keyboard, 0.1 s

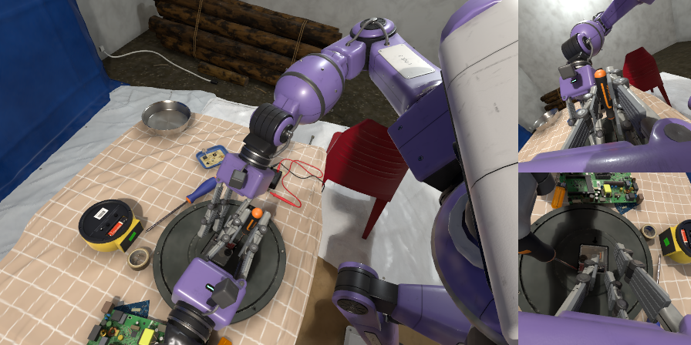R -41 540 298, -39 77 -51, -82 -3 57, 21. L 22 437 252, 45 0 90, 87 23 -43, 18. Camera 608, 7 76 65, 100 -9 0

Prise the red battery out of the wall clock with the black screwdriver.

L> x10
